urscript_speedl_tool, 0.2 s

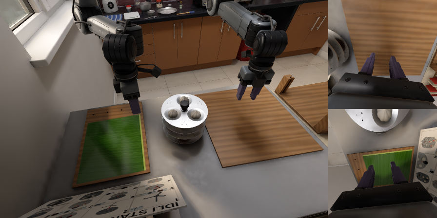R -123 395 388, 0 100 0, 24 0 -97, 47. L 300 436 456, 0 100 0, 100 0 -4, 42. Base. Camera 587, -4 74 68, 100 5 0

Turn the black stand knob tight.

halt
